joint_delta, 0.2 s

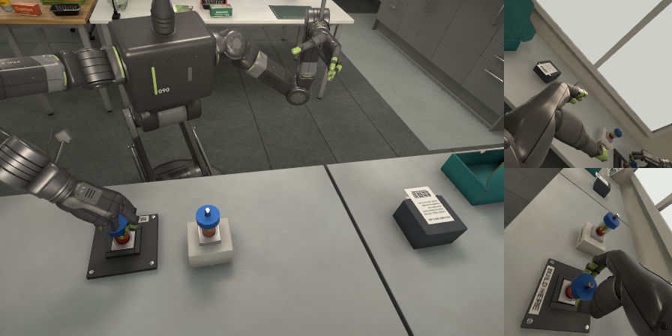R joints 138 64 -126 96 -53 56 142, 526 -294 98, 0 0 -100, 54 84 0, 44, tips 15 16 124, 24 75 126, 6 76 126, -10 43 55, -22 42 50. L joints 40 48 38 131 88 -87 92, 410 296 313, 36 -92 -16, -92 -38 8, 96, tips 15 12 123, 21 -106 124, 4 -106 125, -13 -107 122, -28 -104 102. Torso joints 155. Camera 961 -248 668, -57 39 -72, 50 86 7

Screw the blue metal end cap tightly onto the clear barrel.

R496498503495506506487501t500499500i500501500m500501500r500499500l500500500
